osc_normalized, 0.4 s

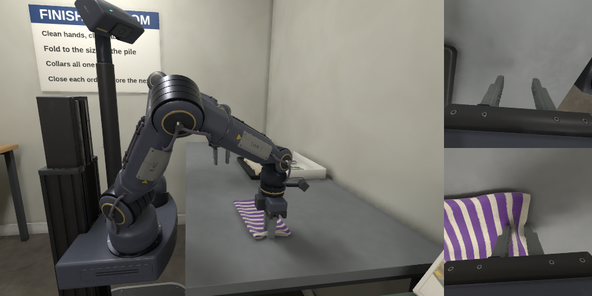R 454 -233 13, 0 5 -100, 0 -100 -5, 23. L 376 200 100, 0 0 -100, -97 -26 0, 46. Base. Camera 221 -826 401, 15 96 -22, 99 -15 1

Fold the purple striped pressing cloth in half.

[0.001, 0.022, 0.000, 0.025, 0.004, 0.000, 0.72, 0.000, 0.000, 0.000, 0.000, 0.000, 0.000, 0.16, 0.000, 0.000, 0.000]
